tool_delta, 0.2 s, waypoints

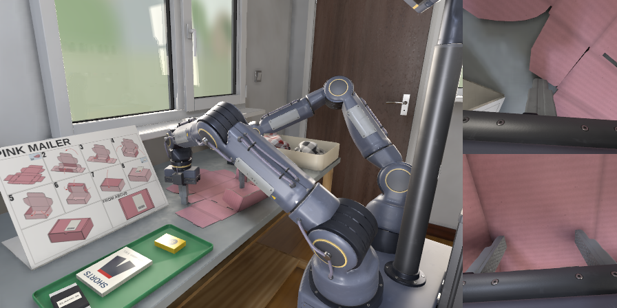R 84 432 1024, 0 100 0, -72 0 69, 98. L -159 431 917, 3 100 3, 97 -3 -24, 0. Base. Camera 447, 0 28 96, 100 -1 0

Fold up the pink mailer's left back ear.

R500500515500500500500 L507504485493513500501 B500500500
